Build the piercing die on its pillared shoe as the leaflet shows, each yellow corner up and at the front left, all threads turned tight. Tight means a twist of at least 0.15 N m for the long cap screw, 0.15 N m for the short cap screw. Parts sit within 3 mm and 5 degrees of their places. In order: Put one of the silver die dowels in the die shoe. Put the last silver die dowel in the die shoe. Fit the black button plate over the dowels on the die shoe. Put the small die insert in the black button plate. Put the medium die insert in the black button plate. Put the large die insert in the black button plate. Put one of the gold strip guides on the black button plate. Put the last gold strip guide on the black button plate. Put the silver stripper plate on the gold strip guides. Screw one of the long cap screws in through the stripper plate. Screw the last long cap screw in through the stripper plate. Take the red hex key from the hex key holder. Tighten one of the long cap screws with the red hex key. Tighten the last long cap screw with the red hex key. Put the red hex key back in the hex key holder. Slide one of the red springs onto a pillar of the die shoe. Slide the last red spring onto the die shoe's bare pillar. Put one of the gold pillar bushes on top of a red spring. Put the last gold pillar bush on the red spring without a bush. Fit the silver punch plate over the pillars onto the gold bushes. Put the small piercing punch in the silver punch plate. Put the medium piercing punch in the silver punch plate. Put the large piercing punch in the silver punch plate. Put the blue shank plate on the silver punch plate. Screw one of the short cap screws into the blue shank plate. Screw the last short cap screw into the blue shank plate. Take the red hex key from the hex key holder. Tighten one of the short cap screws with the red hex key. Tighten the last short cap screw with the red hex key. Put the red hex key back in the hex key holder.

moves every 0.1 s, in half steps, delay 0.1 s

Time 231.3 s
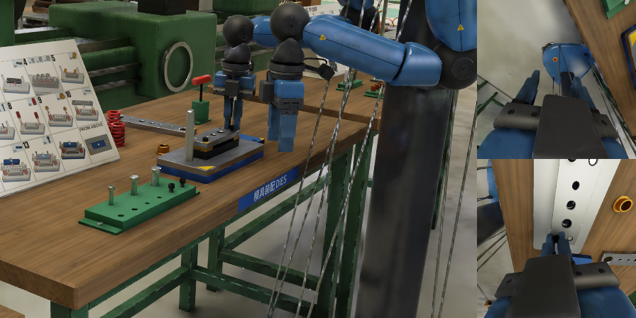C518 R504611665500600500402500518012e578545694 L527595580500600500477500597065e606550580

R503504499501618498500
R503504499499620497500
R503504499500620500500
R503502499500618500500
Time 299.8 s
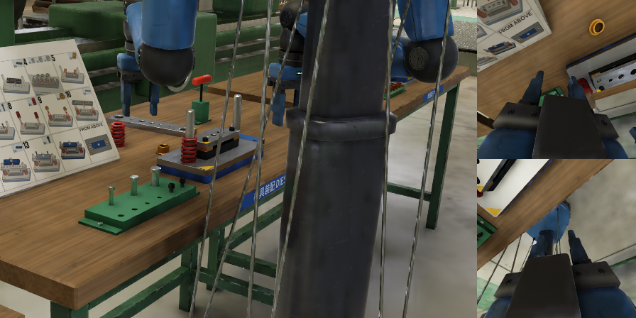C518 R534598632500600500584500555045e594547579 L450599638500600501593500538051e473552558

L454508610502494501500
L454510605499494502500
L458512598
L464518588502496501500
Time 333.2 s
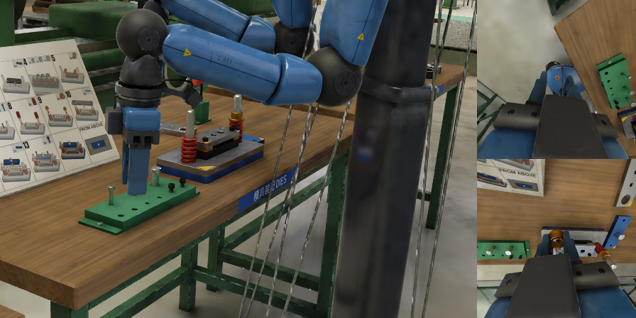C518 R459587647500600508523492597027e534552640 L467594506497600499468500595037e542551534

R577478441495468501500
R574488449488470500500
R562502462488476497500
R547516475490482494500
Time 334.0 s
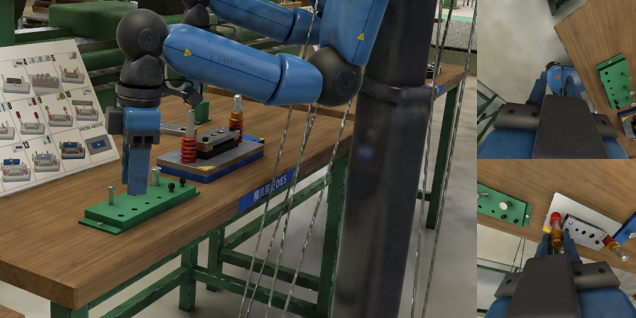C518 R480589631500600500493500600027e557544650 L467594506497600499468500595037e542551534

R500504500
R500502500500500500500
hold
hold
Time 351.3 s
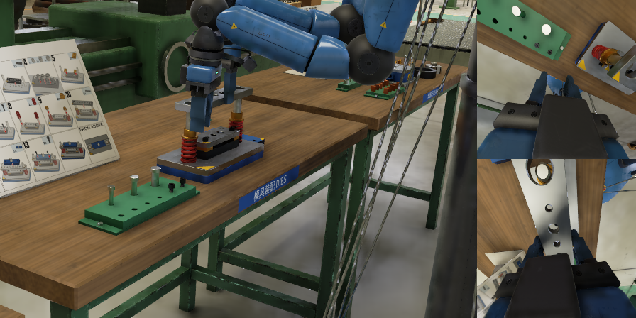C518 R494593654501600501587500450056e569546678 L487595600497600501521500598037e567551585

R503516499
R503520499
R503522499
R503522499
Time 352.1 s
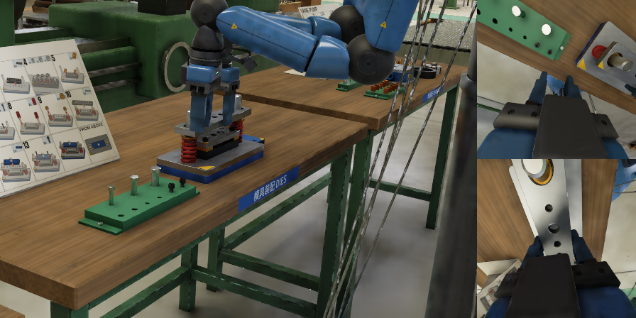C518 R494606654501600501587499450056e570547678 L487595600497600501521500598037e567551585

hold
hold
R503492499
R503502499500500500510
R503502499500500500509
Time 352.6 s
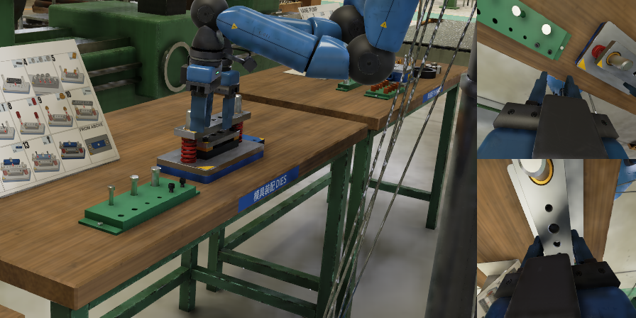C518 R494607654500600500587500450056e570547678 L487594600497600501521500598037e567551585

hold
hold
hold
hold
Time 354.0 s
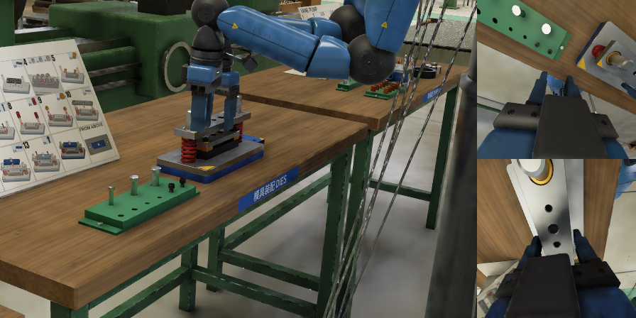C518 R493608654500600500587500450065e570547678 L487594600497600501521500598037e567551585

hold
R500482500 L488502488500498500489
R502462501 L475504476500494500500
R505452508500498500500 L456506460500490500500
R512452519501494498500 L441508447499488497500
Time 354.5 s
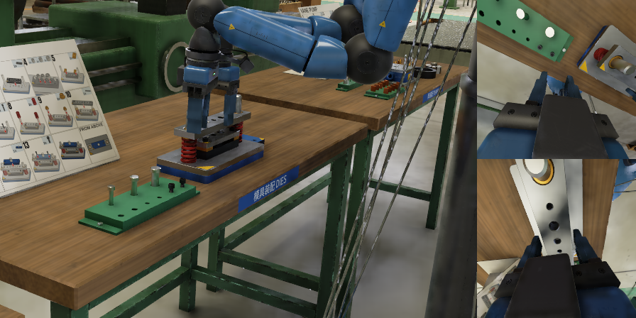C518 R494604654500600500587500450065e570547678 L485595597497600501519500598037e564551585

R523466539501486498500 L428510437499486497500
R533484561500476500500 L422512431500484500500
R545496582500466500500 L422516428500484500500
R551502595500460500500 L425516430498484499500
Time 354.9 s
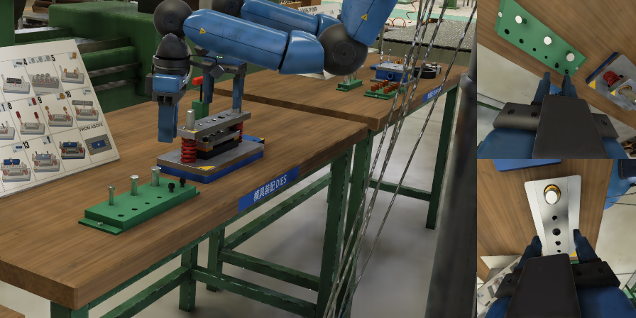C518 R498596662500600501592500460065e575549682 L470598584498600501508499600026e550546582

R556506598500454500500 L429518435498484499500
R557508596502448501500 L435524441500486500500
R557512592503442499500 L449532453500490500500
R557514585501440498500 L464538467500492500500
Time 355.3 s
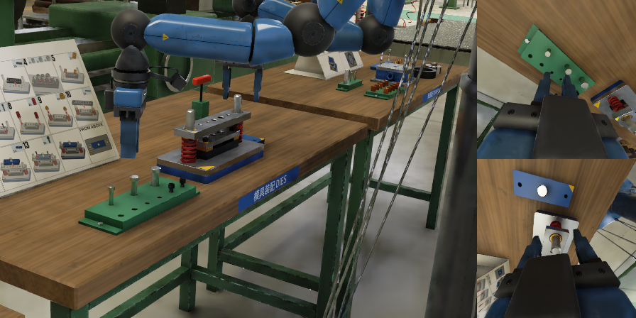C518 R510597684499600500600501494065e589552688 L454603569500600501497499600026e533537577

R554512574501442498500 L479540481
R551512563501448498500 L489534491499498502500
R542510548501458498500 L497524498
R529506533500470500500 L498512499
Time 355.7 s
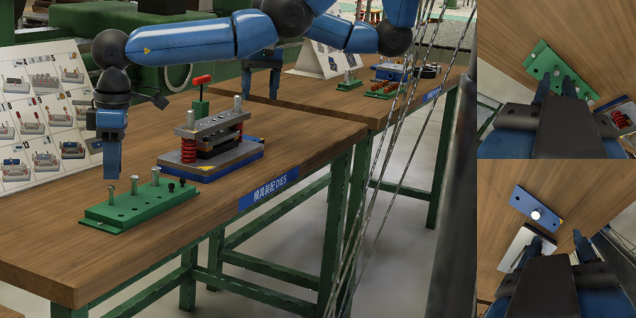C518 R520599698500600500595500532065e600553688 L449610564501600501493499600026e524530574

R517504519500482500500
R508502510501490498500
hold
hold
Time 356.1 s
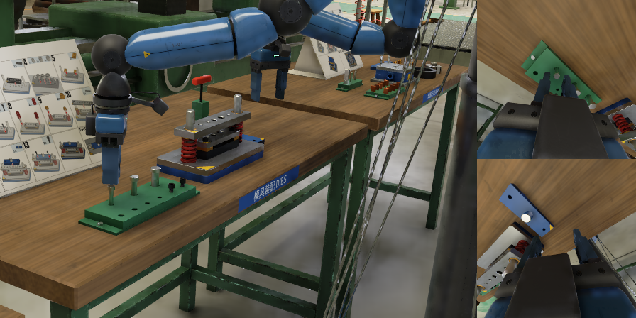C518 R526601705500600500586500551065e603553688 L448613564500600501493499600026e524529574

R500500500
L502500501
hold
hold
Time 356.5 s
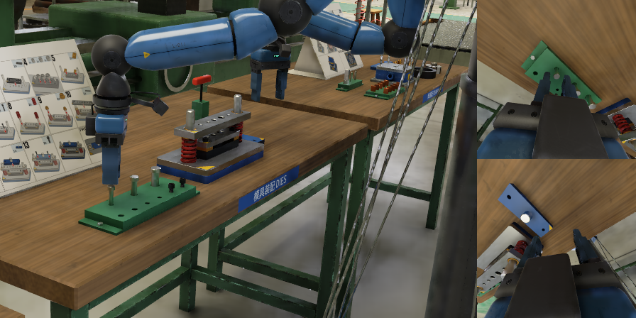C518 R526601705501600500586499551065e603553688 L448613564500600501493499600026e524529574

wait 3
L499510502
L499520502498500499500
L499520502
L500514500
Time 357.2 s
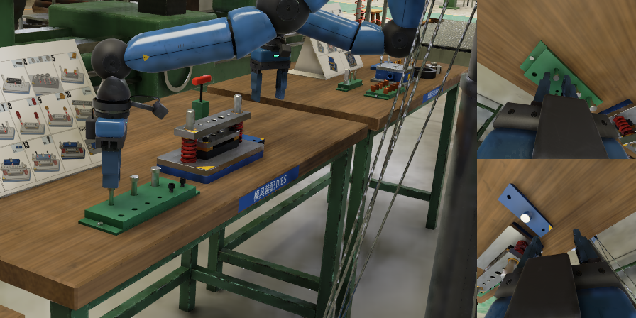C518 R526601705501600500586499551065e603553688 L448615564500600500493500600026e522528574

hold
hold
L500500500500500500474
hold
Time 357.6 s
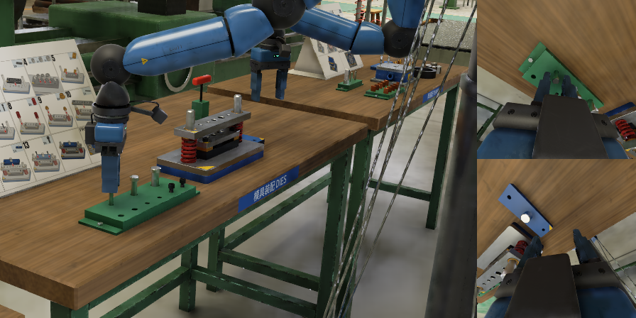C518 R526601705501600500586499551065e603553688 L448617564500600500493500600026e521526574

hold
hold
hold
hold
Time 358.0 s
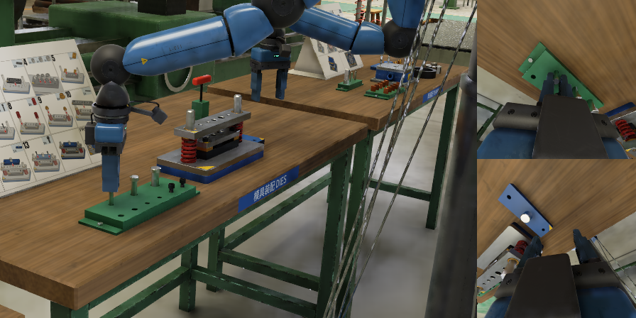C518 R526601705501600500586499551065e603553688 L448617564500600500493500600013e520526574

hold
hold
L500474500
L502446501
L507434509500502500500
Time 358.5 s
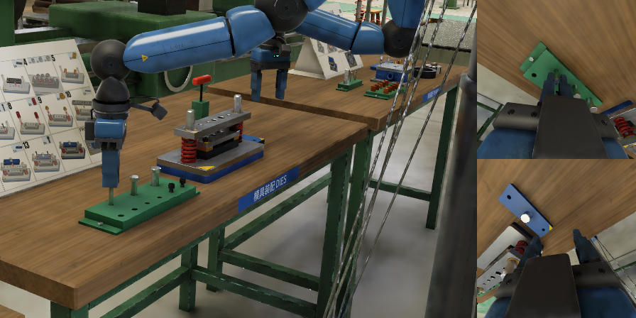C518 R526601705501600500586499551065e603553688 L448613564500600500493500600013e522528574

L511432520499504502500
L518434541501508503500
L529442561501514503500
L538448578499518502500
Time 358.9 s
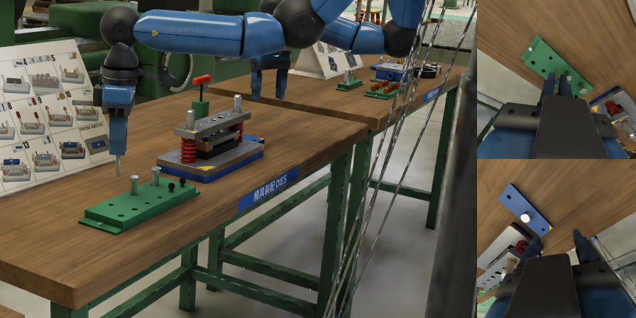C518 R526601705501600500586499551065e603553688 L451599571498600500498500600013e530535577

L544452591499522502500
L549456598501522503500
L550458601502522501500
L550458601502524501500
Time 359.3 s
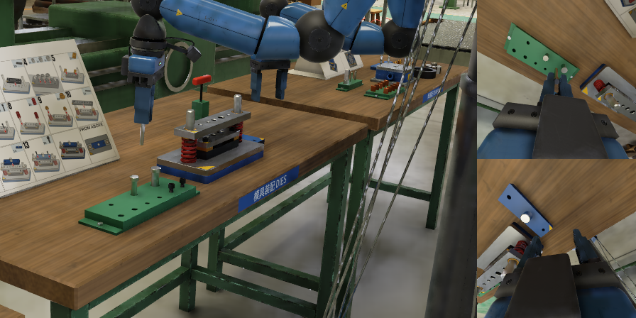C518 R526601705501600500586499551065e603553688 L461589591496600500513501599013e541542584

L550458601501524503500
L550462604501524503500
L552466605502524501500
L552474605502522501500
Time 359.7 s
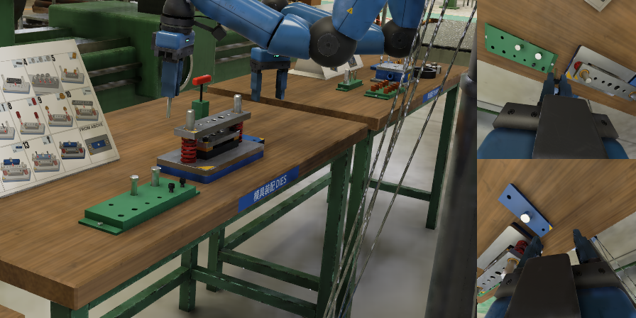C518 R526601705501600500586499551065e603553688 L472580613494600501531501595013e548545591

L552484605503522499500
L551498602501524498500
L550514597499524495500
L546530580498518492500
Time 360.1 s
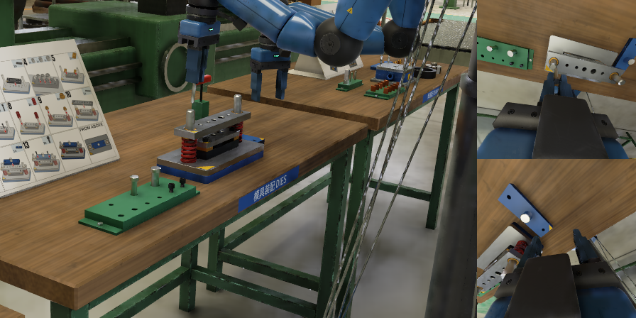C518 R526601705501600500586499551065e603553688 L483578636494600502547501588013e552546598

L536540561498514492500
L522542538499510495500
L510538518499504497500
L505526508
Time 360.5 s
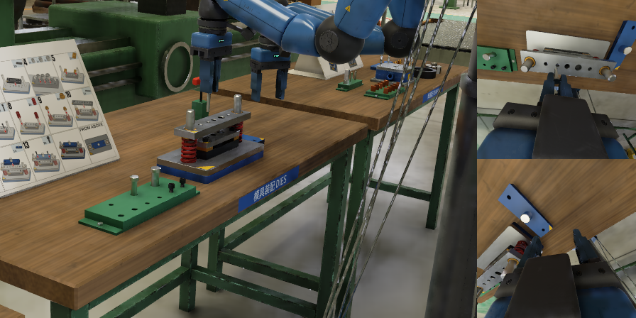C518 R526601705501600500586499551065e603553688 L489586647500600500555500583013e554545603

L502514501
hold
L501502498
hold
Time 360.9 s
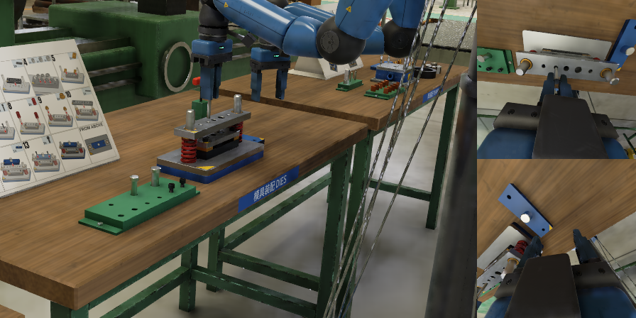C518 R526601705501600500586499551065e603553688 L490589648500600500555500583013e554545603

L500500500498500499500
hold
hold
hold
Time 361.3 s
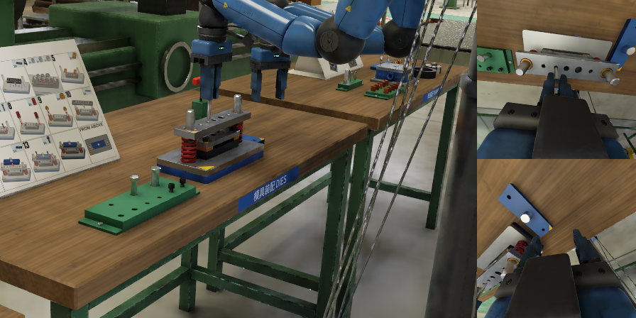C518 R526601705501600500586499551065e603553688 L490590648500600500555500583013e554545603

L498504499502500501500
L498508499
L499512497
L501518498
L500526500
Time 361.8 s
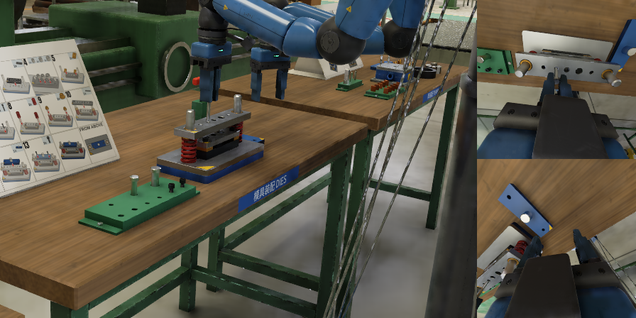C518 R526601705501600500586499551065e603553688 L489591647500600500555500583013e555545603

L500532500
L500534500
L500534500
L500530500
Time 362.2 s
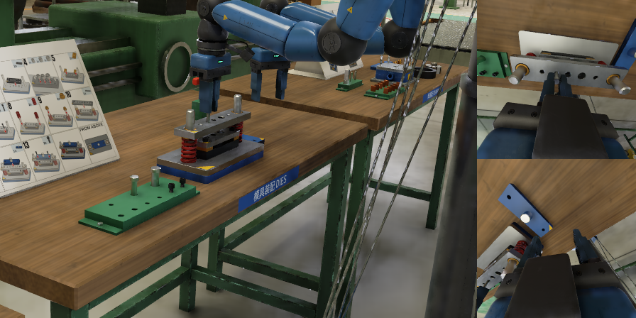C518 R526601705501600500586499551065e603553688 L490598647500600500555500583013e555546602

L500524500
hold
L500504500
hold
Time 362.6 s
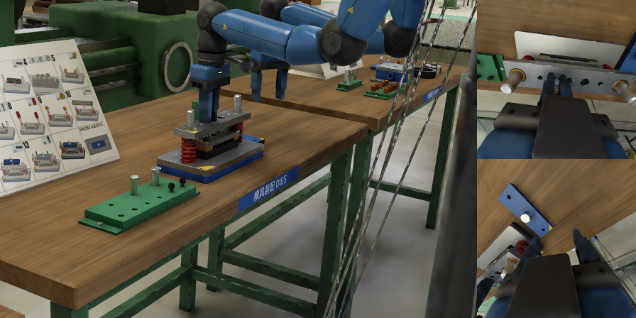C518 R526601705501600500586499551065e603553688 L489603647500600500555500583013e555546602

hold
L500502500500500500510
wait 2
L500500500
hold
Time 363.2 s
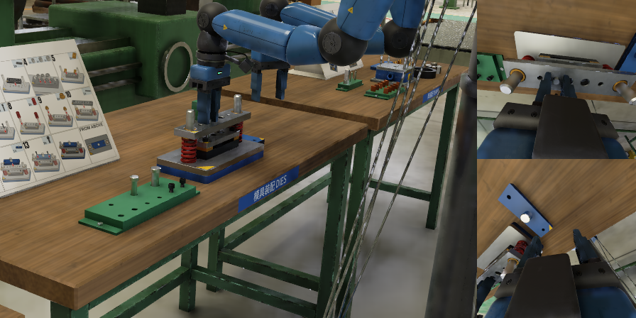C518 R526601705501600500586499551065e603553688 L490603647500600500555500583023e555546602

hold
L500488500
L499472497
L497450489500498500500
L490434478500494500500
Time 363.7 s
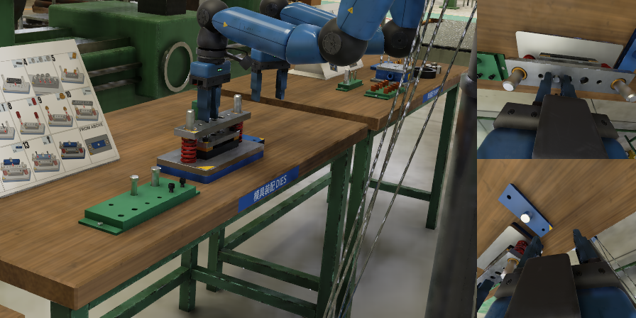C518 R526601705501600500586499551065e603553688 L489601647500600500555500583023e555546602

L478442455500486500500
L469460431500480500507
L459482408500474500500
L451500397500470500500
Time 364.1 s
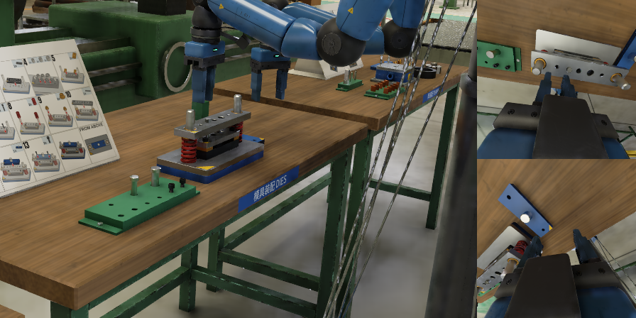C518 R526601705501600500586499551065e603553688 L485589638499600500547500588023e554546599

L447512392498470499500
L446518391498470499500
L446524391500470500500
L447532392500470500500
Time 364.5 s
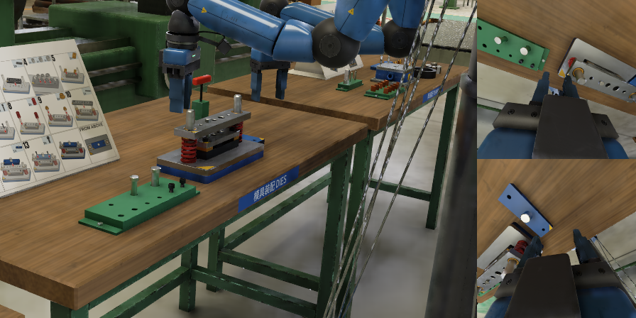C518 R526601705501600500586499551065e603553688 L474590614500600500526500597030e549545592

L449538393499470502500
L450542399499472502500
L456548414498476499500
L463554432497480501500
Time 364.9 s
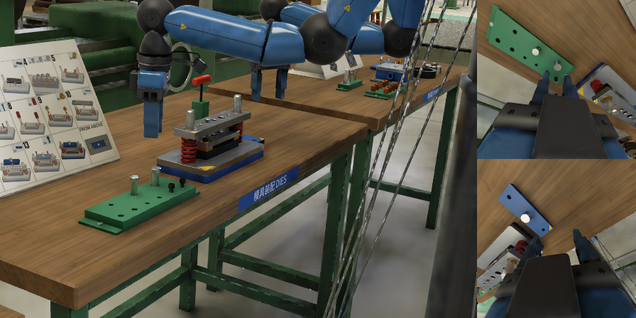C518 R526601705501600500586499551065e603553688 L463599591500600501504499600030e542543585

L477552456499488502500
L488544477499494502500
L496530491
L499516497
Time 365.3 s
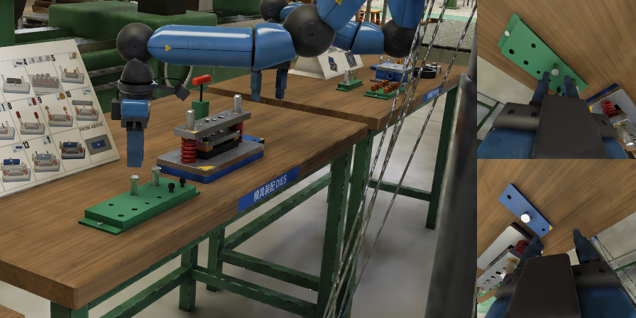C518 R526601705501600500586499551065e603553688 L457609580501600501493499600030e536539581

L502506501
hold
hold
hold
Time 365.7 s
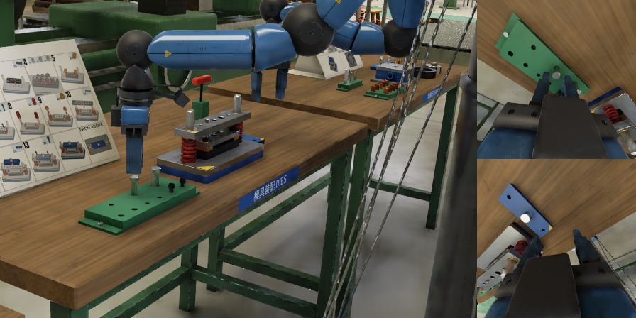C518 R526601705501600500586499551065e603553688 L457612579500600500493500600030e536539581

L500512500
L500524500
L500524500
L500516500
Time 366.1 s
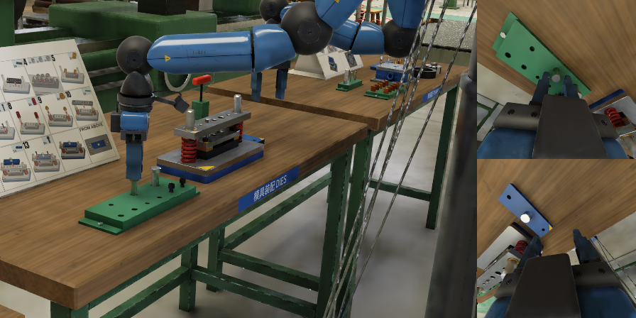C518 R526601705501600500586499551065e603553688 L457616579500600500493500600030e535538581

L500508500
hold
hold
L500498500500500500470
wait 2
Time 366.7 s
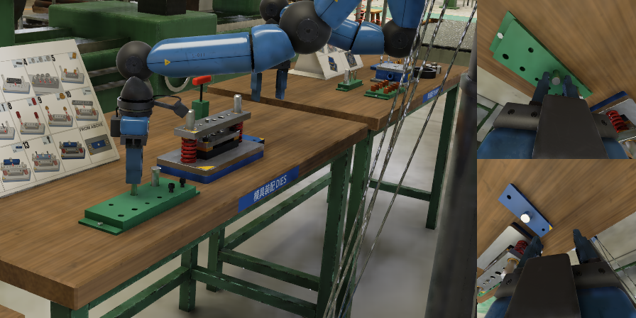C518 R526601705501600500586499551065e603553688 L457617579500600500493500600030e534538581

hold
hold
hold
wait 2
L500474500
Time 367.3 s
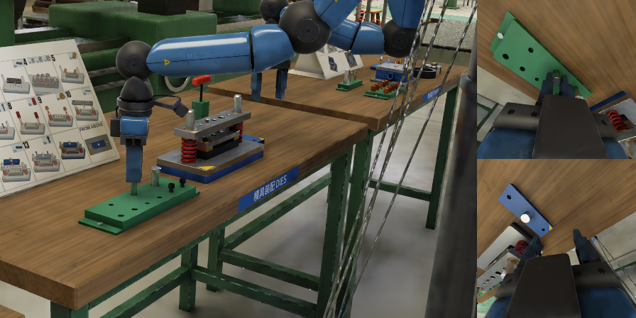C518 R526601705501600500586499551065e603553688 L457617579500600500493500600017e534538581

L501446503500502500500
L506428510500506500500
L512422523501514503500
L520424544500532504500
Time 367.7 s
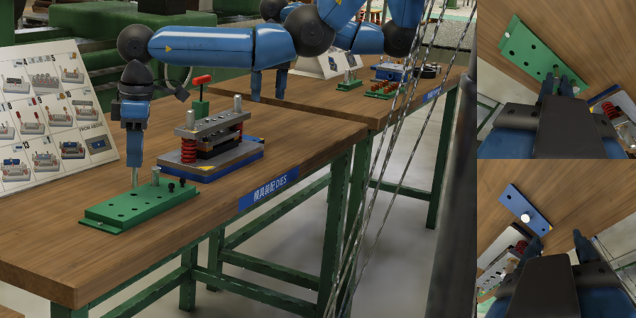C518 R526601705501600500586499551065e603553688 L457609580500600500494500600017e537540581

L531430565498552503500
L538434581498566503500
L543440593498574503500
L547444597498578503500
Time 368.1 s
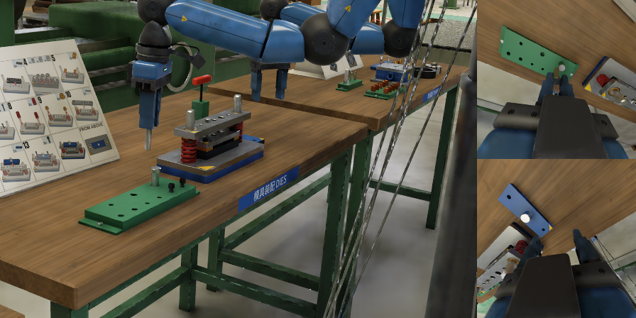C518 R526601705501600500586499551065e603553688 L463591593496600500530501595017e544544586

L548446600497580505500
L549452603497580505500
L550460604496580502500
L551476607497582501500
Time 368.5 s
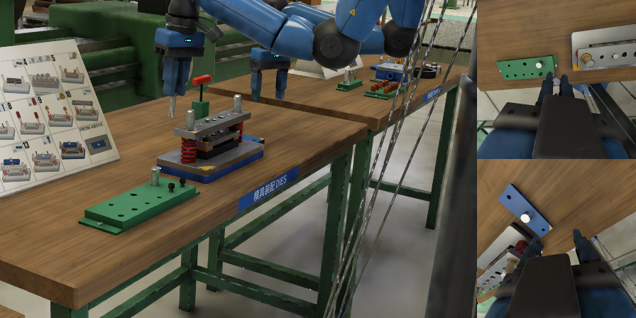C518 R526601705501600500586499551065e603553688 L474579615492600501578506562017e551546592

L553492608497582501500
L553506603497578498500
L552516598497574494500
L543530581496562491500
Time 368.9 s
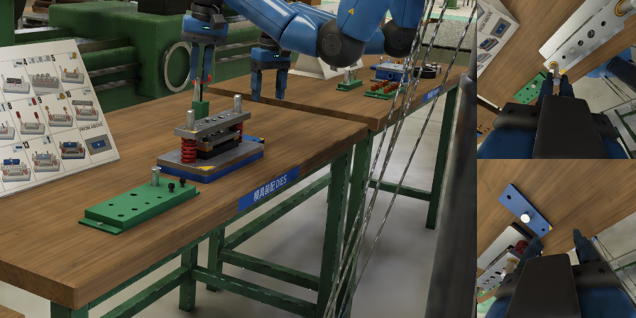C518 R526601705501600500586499551065e603553688 L485577638493600502600507506017e554546599

L533540561495548492500
L522544538499528495500
L512540519499512497500
L506526506
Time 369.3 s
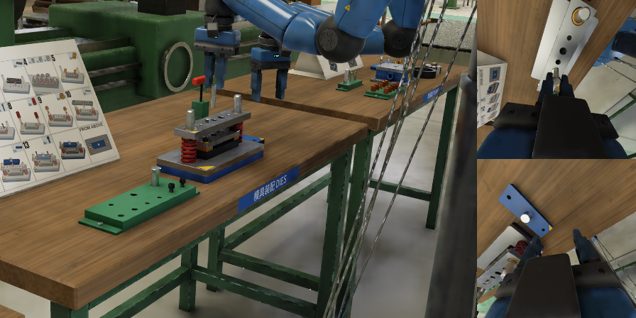C518 R526601705501600500586499551065e603553688 L492585652499600501595501469017e555545605

L502512501500500500500
L500506500
hold
L500500500
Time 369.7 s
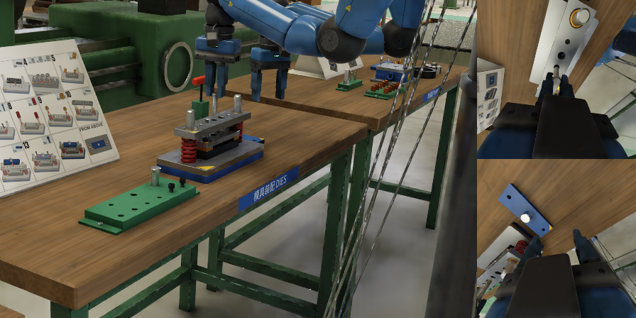C518 R526601705501600500586499551065e603553688 L493589653500600500595500468017e555545605

hold
hold
L500508500
L500518500
L502522501
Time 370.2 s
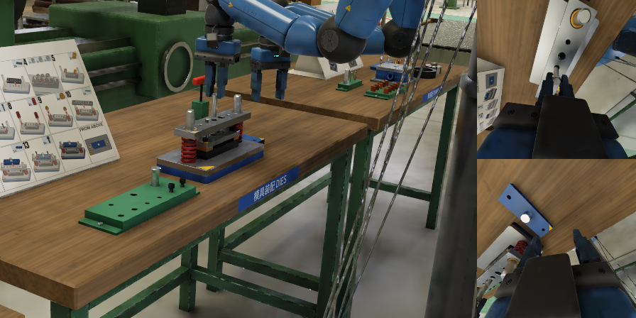C518 R526601705501600500586499551065e603553688 L493590653500600500595500468017e555545605

L503522499
L500526500500500500500
L500528500
L500528500
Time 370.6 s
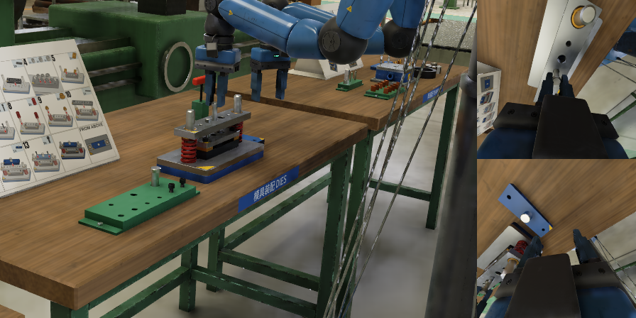C518 R526601705501600500586499551065e603553688 L493595653500600500595500468017e556545604

L500528500
L500526500
L500520500
L500512500
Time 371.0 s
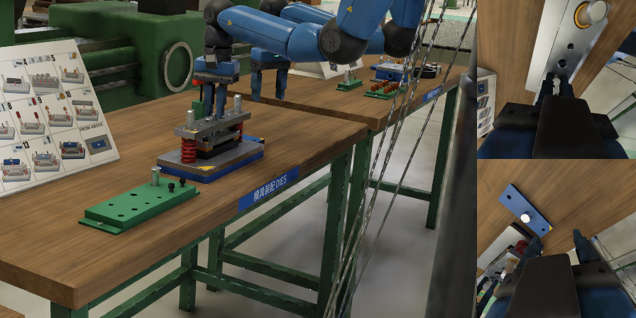C518 R526601705501600500586499551065e603553688 L493602653500600500595500468017e556545604

hold
hold
L500502500500500500510
hold
hold
